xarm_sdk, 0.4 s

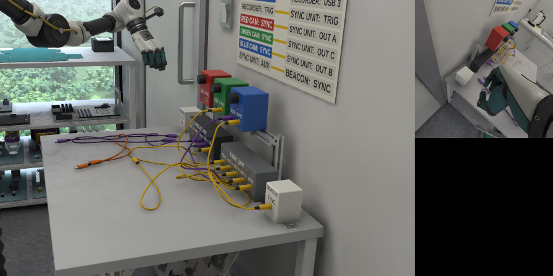R 562 -428 194, 18 -7 -98, -49 -87 -3, 4, tips 18 33 106, 18 62 108, 6 43 74, -10 40 66, -22 39 60. Base. Camera -817 -1250 494, 86 40 -31, 43 -90 3
arm.set_servo_cartesian([562.3, -428.2, 193.9, -178.4, -11.2, -29.6])
arm.set_gripper_position(39)
arm.move_thumb(17.7, 33.0, 106.4)
arm.move_index(17.9, 61.5, 107.7)
arm.move_middle(6.5, 43.2, 74.3)
arm.move_ring(-9.8, 40.1, 66.0)
arm.move_little(-21.7, 38.9, 59.9)
base.move(0.0, 0.0, 0.0)

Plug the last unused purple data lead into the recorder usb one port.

arm.set_servo_cartesian([564.4, -424.5, 194.8, -178.5, -11.1, -29.6])
arm.set_gripper_position(40)
arm.move_thumb(17.7, 33.1, 106.3)
arm.move_index(17.9, 61.2, 107.7)
arm.move_middle(6.4, 43.4, 74.5)
arm.move_ring(-9.9, 40.0, 66.0)
arm.move_little(-21.4, 39.6, 59.8)
base.move(41.0, 49.1, -10.3)
